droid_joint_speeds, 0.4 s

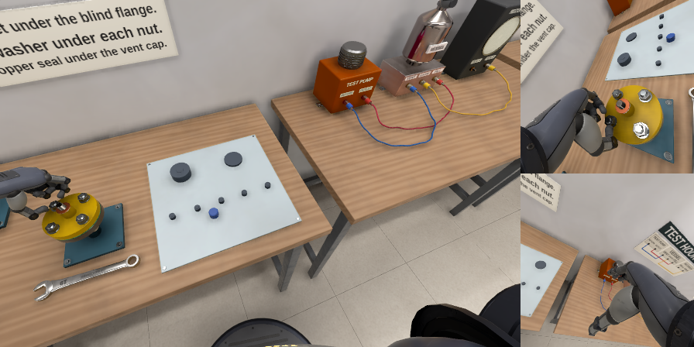R joints 132 60 -86 102 -86 97 -138, 479 -292 509, 0 0 -100, 100 0 0, 96, tips 15 -12 123, 21 106 124, 4 106 125, -13 107 122, -28 104 102. L joints 84 84 -100 99 107 -41 -33, 490 412 114, 0 0 -100, -79 61 0, 14, tips 17 -27 106, 17 -67 108, 7 -43 74, -10 -40 66, -21 -39 59. Torso joints 749. Camera 124 -13 606, 60 -10 -79, -17 -99 0

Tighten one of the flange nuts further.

[0.00, 0.00, 0.00, 0.00, 0.00, 0.00, 0.00, 0.00, 0.000, 0.000, 0.000, 0.000, 0.000, 0.000, 0.000, 0.000, 0.000, 0.000, 0.000, 0.000, 0.000, 0.000, 0.000, -0.03, -0.02, -0.01, -0.02, 0.01, 0.04, -0.02, 0.86, 0.000, 0.000, 0.000, 0.000, 0.000, 0.000, 0.000, 0.000, 0.000, 0.000, 0.000, 0.000, 0.000, 0.000, 0.000, 0.000]
